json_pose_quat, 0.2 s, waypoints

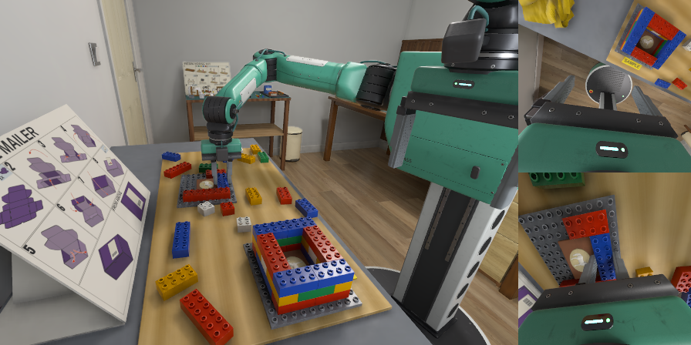R 527 -393 37, 0 0 -100, -95 33 0, 30. L 456 133 258, 0 0 -100, 0 -100 0, 110. Base. Camera 799 263 389, -47 -77 -42, -86 51 3
{"right": {"position": [0.527, -0.393, 0.037], "rotation": [0.002, 0.581, -0.814, 0.001], "gripper": 0.030}, "left": {"position": [0.456, 0.133, 0.258], "rotation": [0.001, -1.000, 0.000, 0.002], "gripper": 0.110}, "base": [0.000, 0.000, 0.000]}

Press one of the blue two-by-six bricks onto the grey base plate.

{"right": {"position": [0.527, -0.393, 0.034], "rotation": [0.003, 0.581, -0.814, -0.001], "gripper": 0.000}, "left": {"position": [0.455, 0.133, 0.259], "rotation": [0.001, -1.000, 0.000, 0.001]}}
